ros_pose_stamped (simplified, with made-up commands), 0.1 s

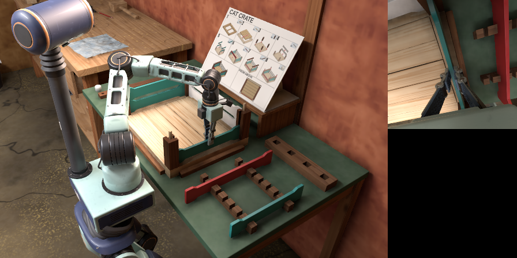R 441 46 104, 0 1 -100, -1 -100 -1, 10. Base. Camera -269 -889 1001, 45 67 -58, 83 -56 0
pose: {position: {x: 0.4410, y: 0.0463, z: 0.1043}, orientation: {x: -1.000, y: 0.007, z: -0.002, w: 0.003}}
gripper: {position: 0.0103}
base: {forward: 0.0000, left: 0.0000, turn_left: 0.000}

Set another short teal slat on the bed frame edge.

pose: {position: {x: 0.4410, y: 0.0464, z: 0.1042}, orientation: {x: -1.000, y: 0.007, z: -0.002, w: 0.003}}
gripper: {position: 0.0222}
base: {forward: 0.0000, left: 0.0002, turn_left: 0.000}
